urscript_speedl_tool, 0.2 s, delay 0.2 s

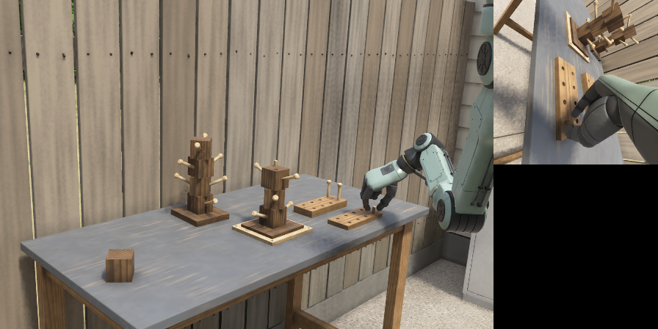R 435 528 1627, -4 91 42, -100 -1 -8, 8, tips 19 37 149, 21 76 150, 8 52 89, -13 48 80. Camera 569, 1 24 97, 100 -4 0

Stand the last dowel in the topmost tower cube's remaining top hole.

speedl(in_tool([0.000, 0.000, 0.000, 0.00, 0.00, 0.00]), a=5)
rq_move(254)
set_thumb([0.001, 0.011, 0.000])
set_index([0.000, -0.021, 0.001])
set_middle([0.000, 0.000, 0.000])
set_ring([0.000, 0.000, 0.000])
